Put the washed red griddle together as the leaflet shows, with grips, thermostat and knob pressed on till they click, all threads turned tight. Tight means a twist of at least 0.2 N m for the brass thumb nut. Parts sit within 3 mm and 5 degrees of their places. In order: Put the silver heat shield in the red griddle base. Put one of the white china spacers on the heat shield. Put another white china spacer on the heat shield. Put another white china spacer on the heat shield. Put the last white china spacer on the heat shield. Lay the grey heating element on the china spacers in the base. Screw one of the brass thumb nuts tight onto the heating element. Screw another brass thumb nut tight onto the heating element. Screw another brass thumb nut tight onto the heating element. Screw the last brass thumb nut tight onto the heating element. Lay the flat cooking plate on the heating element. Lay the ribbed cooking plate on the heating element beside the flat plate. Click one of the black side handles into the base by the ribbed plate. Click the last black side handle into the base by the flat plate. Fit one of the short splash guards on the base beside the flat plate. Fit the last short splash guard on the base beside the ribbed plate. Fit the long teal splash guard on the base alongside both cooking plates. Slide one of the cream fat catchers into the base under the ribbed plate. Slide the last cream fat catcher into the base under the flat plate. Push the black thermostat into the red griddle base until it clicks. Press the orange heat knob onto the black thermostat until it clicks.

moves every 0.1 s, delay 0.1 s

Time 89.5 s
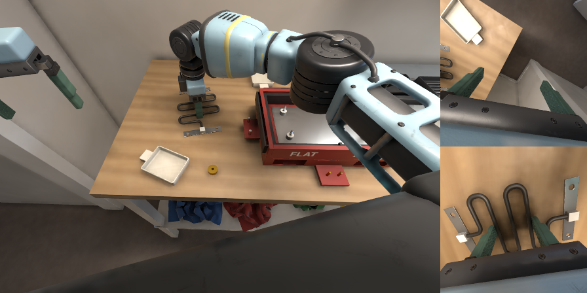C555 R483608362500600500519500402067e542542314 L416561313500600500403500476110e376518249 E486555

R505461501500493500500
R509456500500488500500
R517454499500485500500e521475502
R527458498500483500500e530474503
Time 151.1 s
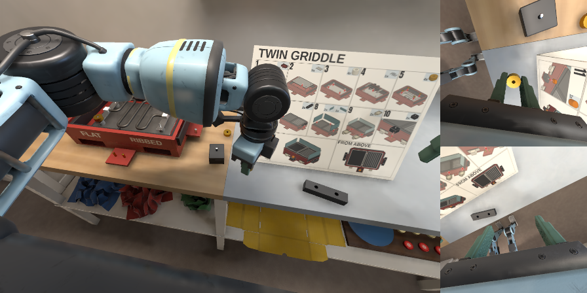C550 R599565292499600500591500458080e640529229 L516595314500600500550499587025e441533312 E510550

L458478525500482500500
L457480525500483500500
L456481526500482501500
Re500501500 L455484527500482501500e465492491
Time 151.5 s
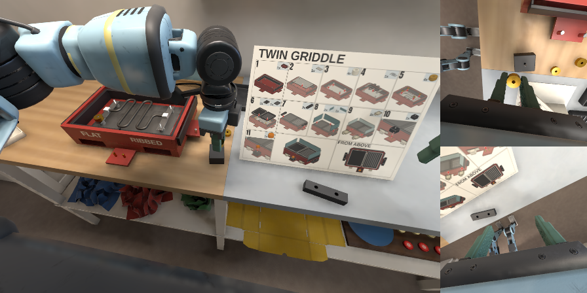C550 R599565292499600500591500458080e640529229 L499587324501600500528500596025e423529310 E510550

L456487527500482500500e467493490
L455489527500482500500e467497489
L456493527500482500500e473498490
L458498527500482500500
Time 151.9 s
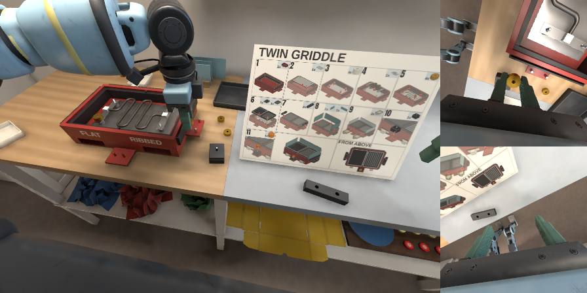C550 R599564291500600500591500458080e640528229 L477580337501600500497500600025e408526306 E510550

L462506526500482500500
L467512524500483500500
L475516519500486501500
L483515513501490501500
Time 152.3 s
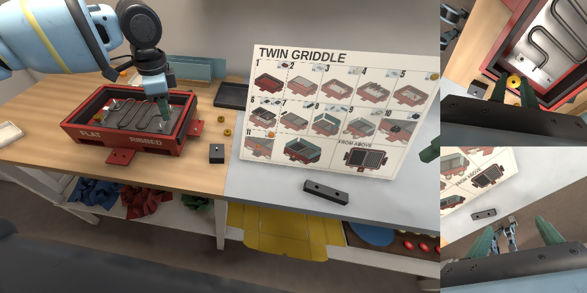C550 R599564291500600500591500458080e640528229 L461583348501600500470501595025e399528302 E510550

L492508506501495500500
hold
L501500500500500500500
hold
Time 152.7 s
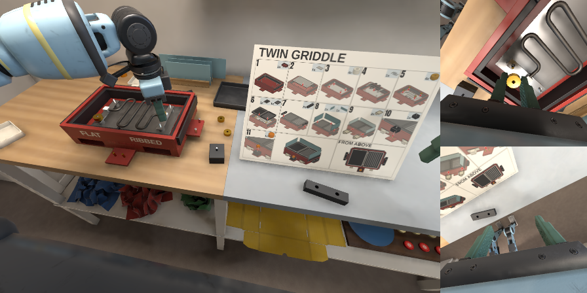C550 R599564291500600500591500458080e640528229 L457586350501600500464500593025e397531302 E510550

L500501500
L498501499
L497502497
L497503497
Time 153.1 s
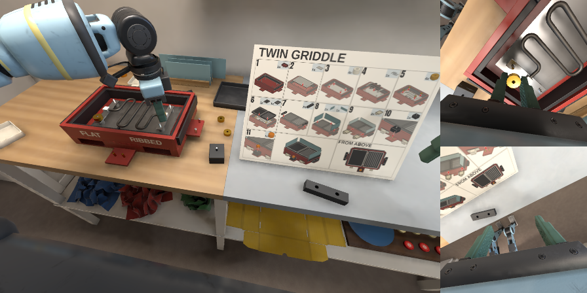C550 R599564291500600500591500458080e640528229 L457587350500600500464500593025e397531302 E510550

L497503497
L497503497
L496503497
L496503497
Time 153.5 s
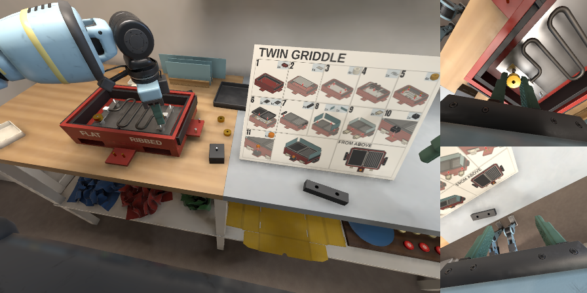C550 R599564291500600500591500458080e640528229 L456588348500600500464500593025e395531301 E510550

L498504498
L499505499
L500506500e500499500
L500506500
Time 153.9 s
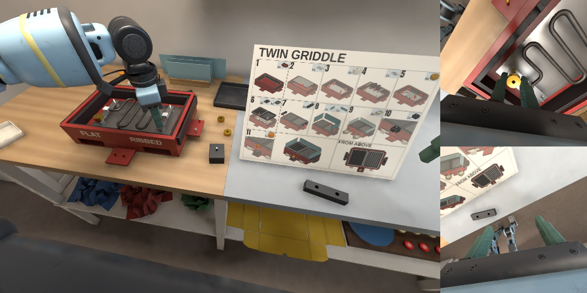C550 R599564291500600500591500458080e640528229 L455590348500600500464500593025e394532300 E510550

L501505500
L501505500
L501506500
L501506500
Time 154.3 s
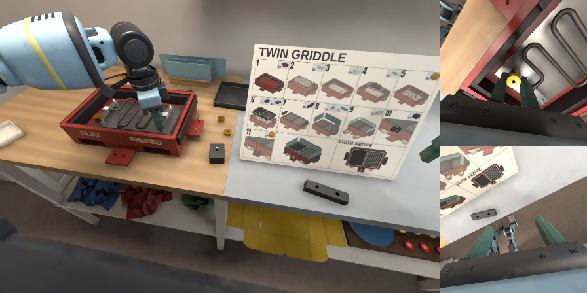C550 R599564291500600500591500458080e640528229 L455592348500600500464500593025e394532300 E510550

L500500500
L501500500
hold
hold
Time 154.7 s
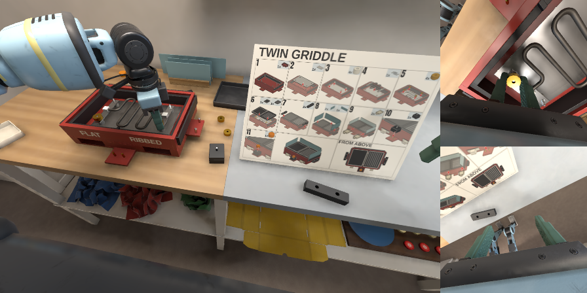C550 R599564291500600500591500458080e640528229 L455593348500600500464500593025e394533300 E510550

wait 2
L501500500500523500504
L501500500500546500500
L501500500500555500500e500501500
L501500500500556500500
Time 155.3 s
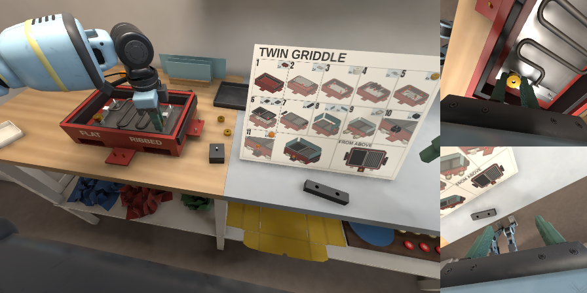C550 R599564291500600500591500458080e640528229 L455593348500600500496500600025e394534300 E510550

L501500500500556500500
L501500500500555500500e501501501
L501500500500555500500
L501500500500555500500
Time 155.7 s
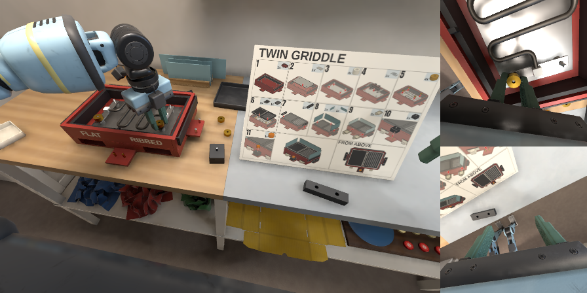C550 R599565291500600500591500458080e640529229 L455593348501600500564499576025e394535300 E510550

L501500500500555501500e502499501
L501500500500555501500
L501500500500556500500
L501500500500548500510
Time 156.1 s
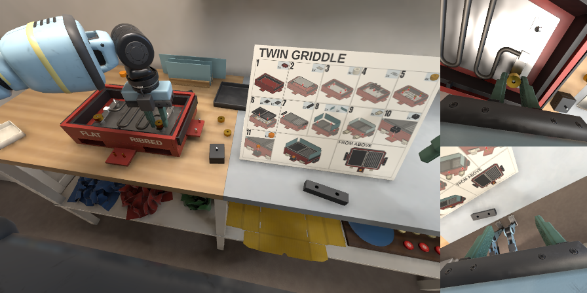C550 R599564291500600500591500458080e640528229 L455593348500600500600500504025e394535300 E510550

L501500500500509500508e500499500
L501500500500468500500
L501499500500449500500
L500499500500445500500e499497499
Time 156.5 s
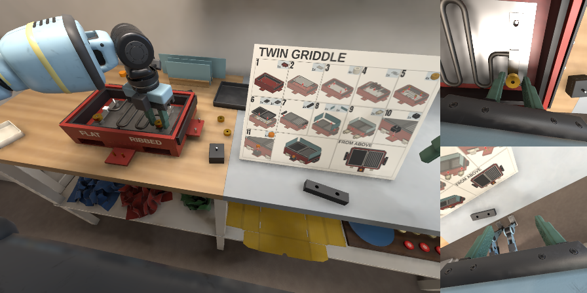C550 R599564291500600500591500458080e640528229 L455593347500600500598500478033e394535300 E510550

L499500500500444500500
L500500500500445500500e499498499
L500500500500445499500
L500500500500445500500e501495500
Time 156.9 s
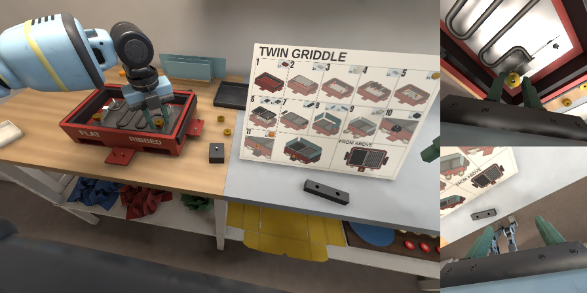C550 R599564291500600500591500458080e640528229 L455592347500600500587500549033e394534300 E510550

L500500500500445500500
L501499501501445500500
L500501500500445500500e500500500
L500500500500446499500
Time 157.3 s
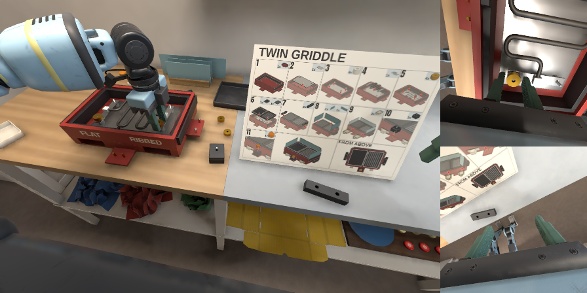C550 R599564291500600500591500458080e640528229 L455592348500600501512499599033e394534300 E510550

L500500500500445499500e499497499
L500500500500444500500
L500500500500445500500e501495500
L499501500500446500500
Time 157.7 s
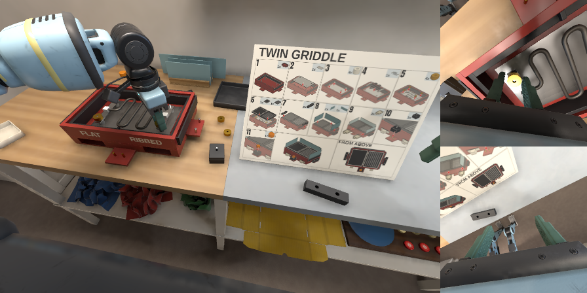C550 R599564291500600500591500458080e640528229 L455592348500600501434500575033e394533300 E510550

L499500500500445500500
L500500500500444499500e500497500
L500499500500445499500
L500499500500445500500
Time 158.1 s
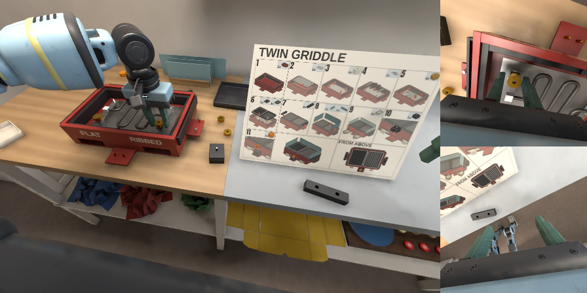C550 R599564291500600500591500458080e640528229 L455593348500600500400500502033e395531300 E510550

L500500500500445500500e500498500
L500501500500446500500
L500500500500445500500e501496501
L500500500500445500500
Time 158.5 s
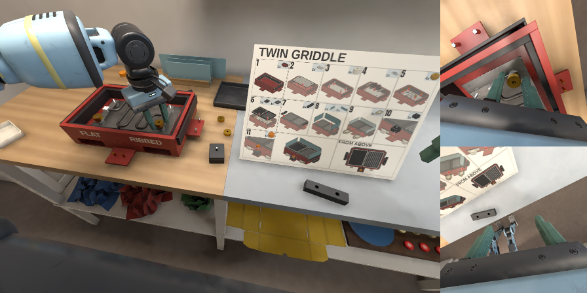C550 R599564291500600500591500458080e640528229 L455593348500600500431500427033e395531300 E510550

Re500501500 L500499500501444500500e500495499
L500501500501453500488
L500500500500492499500
L500499500500533500500e499502500
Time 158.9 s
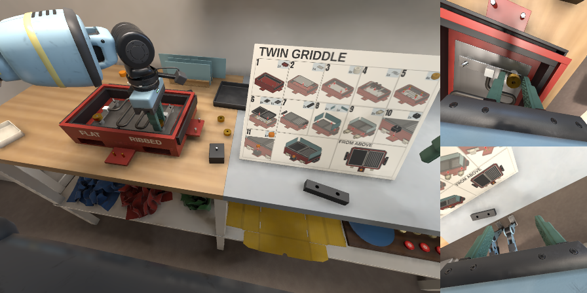C550 R599564291500600500591500458080e640528229 L455592347500600500504500400027e395529300 E510550

L500499500500552500495
L500499500500555500500e500502501
L500499500500555500500
L500499501500555501500e500500501
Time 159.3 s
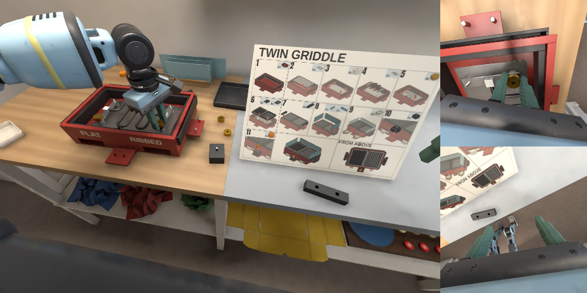C550 R599564291500600500591500458080e640528229 L455593347500600500443500418024e395530300 E510550

L500499501500555501500
L501499501500555500500
L501499501500555500500e501501501
L501499501500551500500
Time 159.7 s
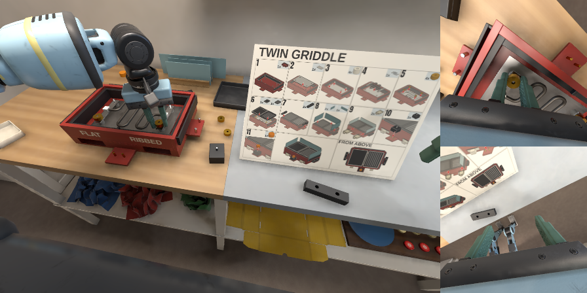C550 R599564291500600500591500458080e640528229 L455593347500600500401500488023e394532300 E510550

L501499501500531500500
L501499501500511500500
hold
hold
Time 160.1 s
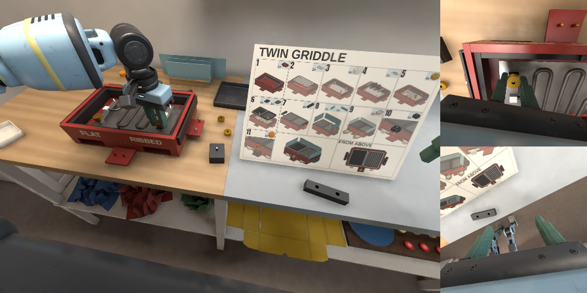C550 R599564291500600500591500458080e640528229 L455593347500600500407500536023e394532300 E510550

L502499501500523500500
L502499501500546500500e502498501
L502499501500554500500
L502499501501555500500
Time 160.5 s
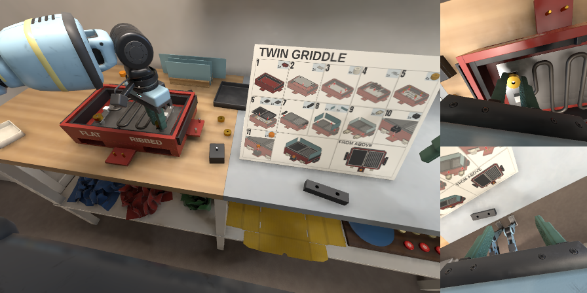C550 R599564291500600500591500458080e640528229 L455593347500600500424500565023e394532300 E510550

L502499501501556500500
L503499501500555500500e500500500
L503499500500555500500
L503499500501555500500
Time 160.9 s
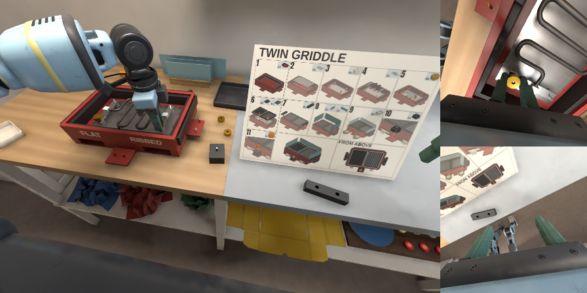C550 R599564291500600500591500458080e640528229 L454593347500600500497500600023e394533300 E510550

L503499500500555500500e500501500
L503499500500555500500
L503499499500555500500e500501500
L502499499500556500500
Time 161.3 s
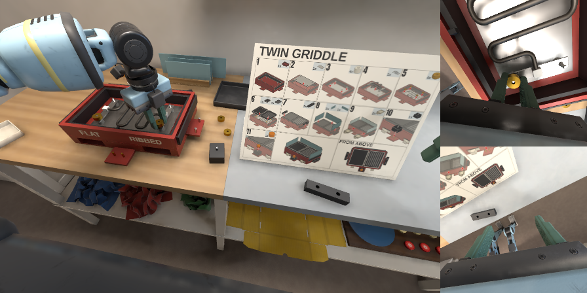C550 R599563291500600500591500458080e640528229 L454592348500600500572500570023e394534300 E510550

L502499499500555500500e500501500
L502499499500555500500
L502499499500555500500e502499501
L502499499500548500510
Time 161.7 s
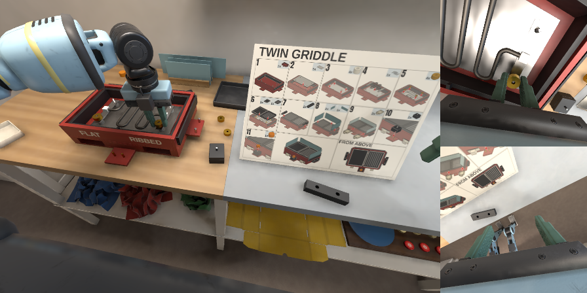C550 R599564291500600500591500458080e640528229 L455593348501600500600499493023e394535300 E510550

L501499499500509500500
L500499499500468500500
L500500500500449500500e500498500
L500501500500445500500
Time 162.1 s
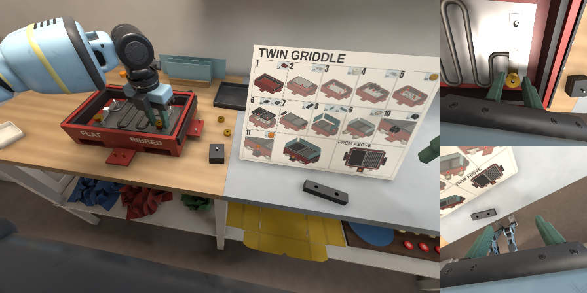C550 R599565291500600500591500458080e640528229 L455593348501600500598499478033e394536301 E510550

L500500500500445500500e502497501
L500499500500445500500
L500500500500445500500
L500501499500445500500e499497499
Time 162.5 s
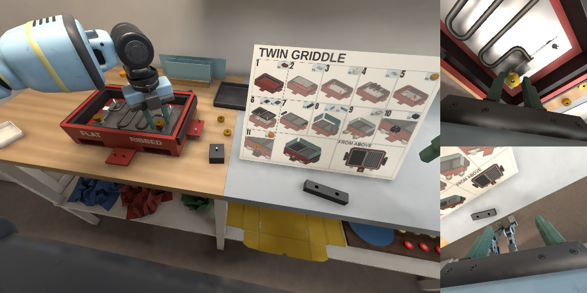C550 R599564291500600500591500458080e640528229 L455593348500600501582499557033e394535300 E510550

L500500500500445499500
L500500500500445499500
L500500500500445500500e502497501
L500500500500445500500
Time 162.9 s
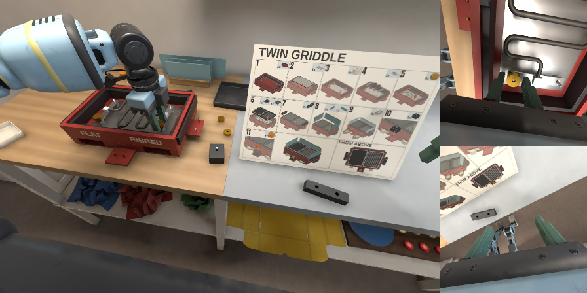C550 R599564291500600500591500458080e640528229 L455593348501600501512499599033e394534300 E510550

L500499500500445500500e501495500
L500500500500445499500
L500500500500444499500
L499501500500445500500e502497501
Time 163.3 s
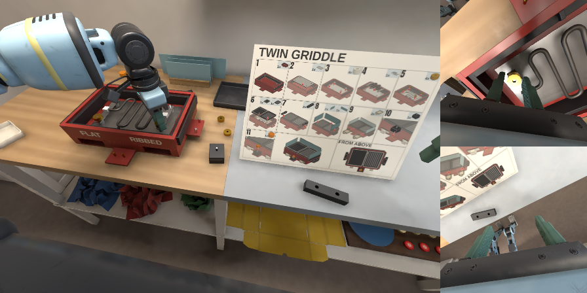C550 R599564291500600500591500458080e640528229 L455592348500600501435500576033e394532300 E510550

L500500500500446500500
L501499500500445500500
L500500500500445500500e500497500
L500500500500445500500
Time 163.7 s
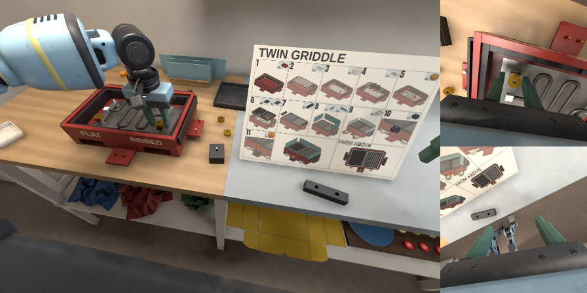C550 R599564291500600500591500458080e640528229 L455593348500600500400500502033e395532301 E510550

L500500500500445499500
L500499500501445499500e500497500
L499500500500445500500
L500500500500445500500e501495500
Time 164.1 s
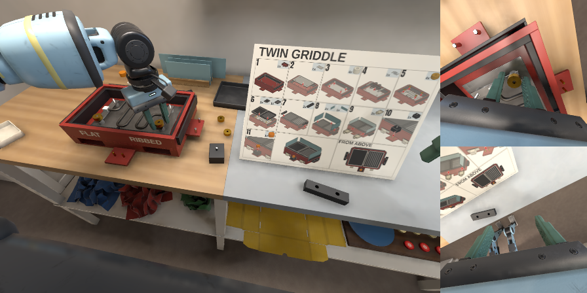C550 R599564291500600500591500458080e640528229 L455593348500600500432500427033e395531300 E510550

L500501500500445500500
L500500500501453500487
Re500500499 L500501500500491500500e500499500
Re500503501 L500499500500532500500
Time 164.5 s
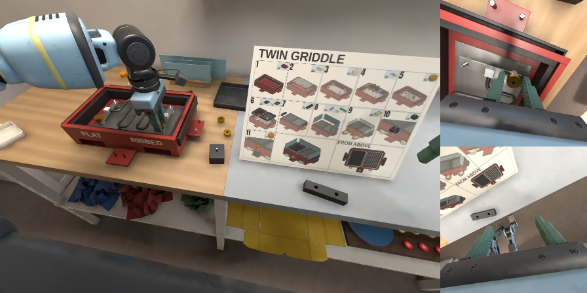C550 R599565292500600500591500458080e640528229 L455594348500600500503500400031e395530300 E510550

L500499500500552500500
L500499500500556500500e499503500
L500499500500555500493
L500499501500551500504
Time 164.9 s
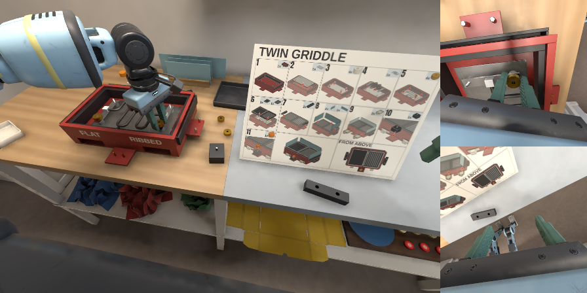C550 R599564291500600500591500458080e640528229 L455593347500600500443500418025e395530300 E510550

L500499501500532500500e501499501
hold
hold
hold
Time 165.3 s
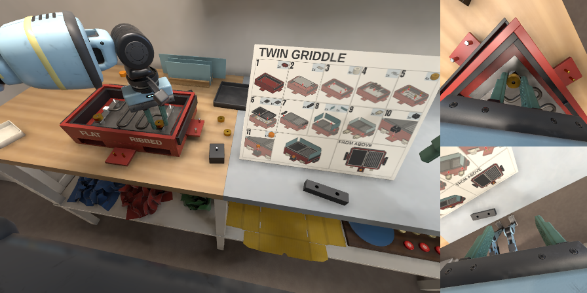C550 R599564291500600500591500458080e640528229 L455593347500600500411500455025e394531300 E510550

hold
hold
L501499501500523500500
L501499501500546501500
L501499501500554501500e500501500
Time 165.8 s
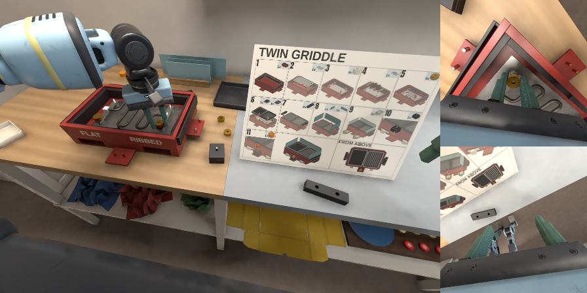C550 R599564291500600500591500458080e640528229 L455593347500600500403500477025e394531300 E510550

L501499501500555500500
L501499501500555500500
L502499501500556500500e500500500
L502499501500555500500
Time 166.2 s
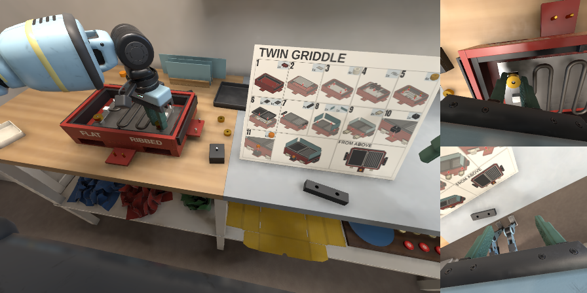C550 R599564291500600500591500458080e640528229 L454593347500600500417500556025e394533300 E510550

L502499501501555500500
L502499501500555500500e500500500
L503499501500556500500
L503499500500556500500
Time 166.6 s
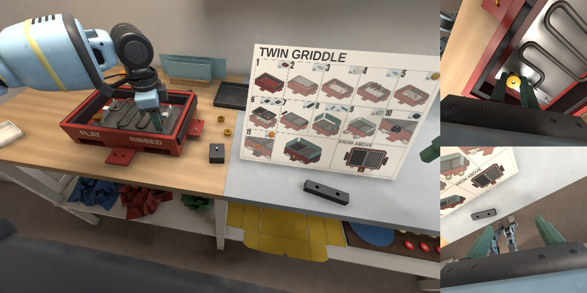C550 R599564291500600500591500458080e640528229 L454593347500600500476500597025e394533300 E510550

L503499500500555500500e500501500
L503499500500555499500
L503499500500555500500
L502499499500556500500e500501500
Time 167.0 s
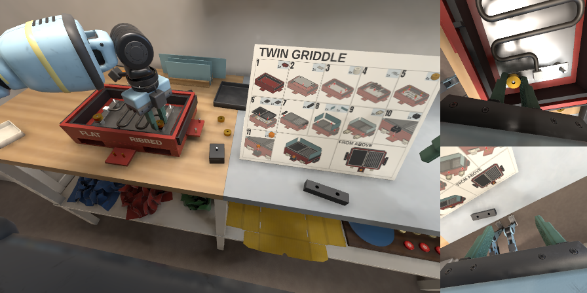C550 R599564291500600500591500458080e640528229 L454593348500600500565500576025e394534300 E510550

L502499499500555500500
L502499499499556500500
L502499499499555500500e500500500
L502499499500555500500
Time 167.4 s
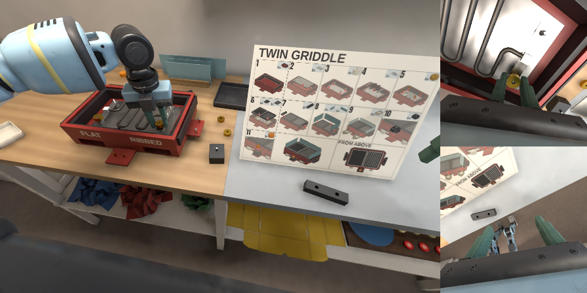C550 R599564291500600500591500458080e640528229 L455593348500600500600500503025e394536300 E510550

L502499499500548500510
L501499499500508500508
L501499499500467500500e501495500
L500500500500449500500
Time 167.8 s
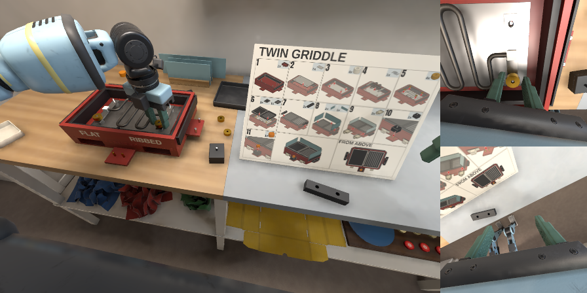C550 R599564291500600500591500458080e640528229 L455592348501600500595500468033e394536300 E510550

L500500500500445500500
L499501499500445500500
L500500500500445500500e499497499
L500500500500445499500
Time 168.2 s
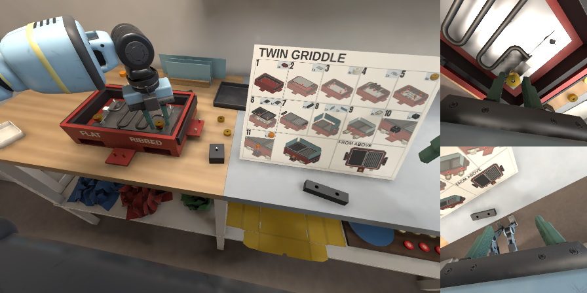C550 R599564291500600500591500458080e640528229 L455593348500600500587500548033e394535300 E510550

L500499500500445500500
L500500500500444500500e502496501
L500500500500445500500
L500499500500445499500
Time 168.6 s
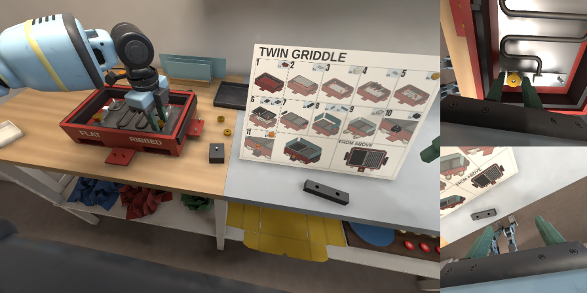C550 R599564291500600500591500458080e640528229 L455592347500600500523500597033e394533300 E510550

L500500500500445499500e499497499
L500501500500445500500
L501500500500445500500
L500500500500444500500e502497501
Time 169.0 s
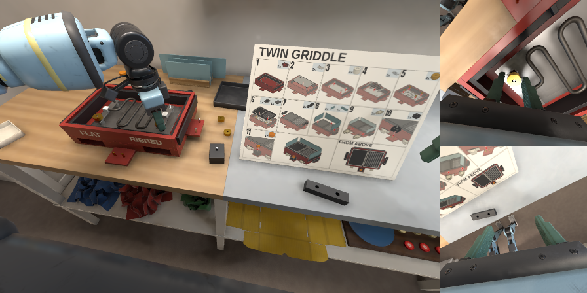C550 R599564291500600500591500458080e640528229 L455592348500600501443500582033e394533300 E510550

L499500500500444500500
L500500500500446500500
L500500500500445500500e499497499
L500500500500445500500
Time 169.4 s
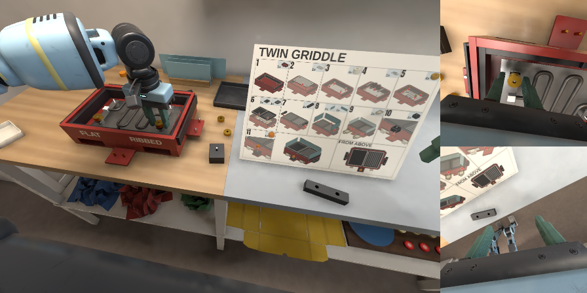C550 R599564291500600500591500458080e640528229 L455593347500600500401500513033e395532300 E510550

L500499500501445499500e500496500
L500500500501445499500
L500500500500445499500
L500500500500445500500e501497501
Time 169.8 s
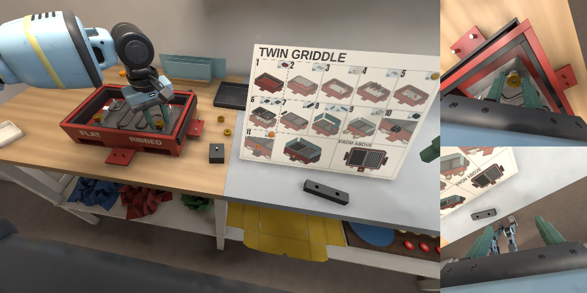C550 R599564291500600500591500458080e640528229 L455592348500600501424501435033e395531300 E510550

L500500500500445500500
Re500500500 L500500500500445499500e501495500
L499501500500452499488
L500499500500492500500
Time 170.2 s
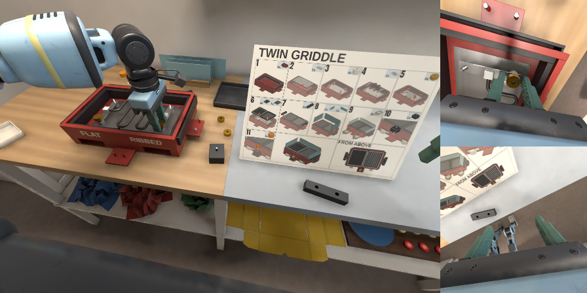C550 R599564291500600500591500458080e640528229 L455593348500600500496500400033e395530300 E510550

L500500500500529500500
L500500500500529500494
L500500500
hold
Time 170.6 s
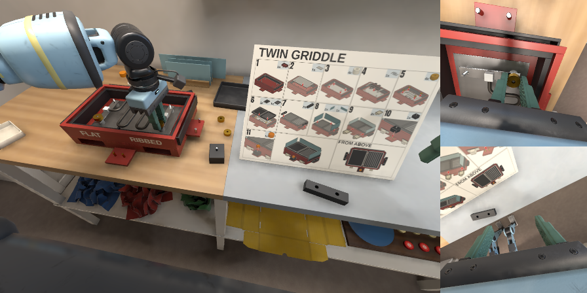C550 R599564291500600500591500458080e640528229 L455593348500600500474500403024e395530300 E510550

hold
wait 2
L500500500500523501500e501499501
L500500500500547501500
L500500500500554500500e500501501
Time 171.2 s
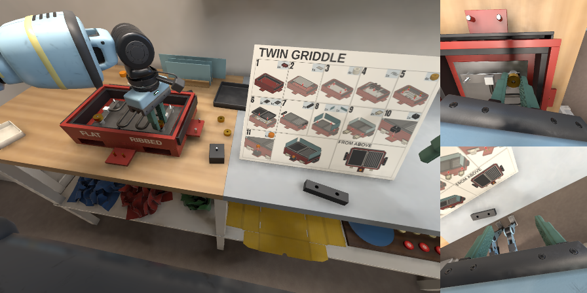C550 R599564291500600500591500458080e640528229 L455593348500600500452500413023e395530300 E510550

L500500501500554500500
L501500501500555500500
L501500501500555501500e501502501
L501500501500555501500
